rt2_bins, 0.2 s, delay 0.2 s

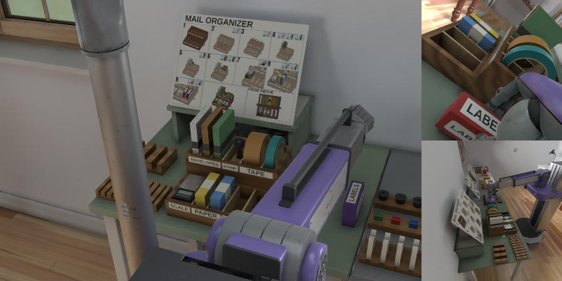R 661 91 873, 0 0 -100, 4 100 0, 29, tips 15 24 122, 23 67 123, 6 68 122, -8 29 71, -16 31 61. Base. Camera -569 -230 1822, 75 38 -54, 41 -91 -7

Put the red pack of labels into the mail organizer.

0 106 139 156 129 124 128 216 128 128 128 128 128 128 128 128 128 128 128 126 128 128 128 128 128 128
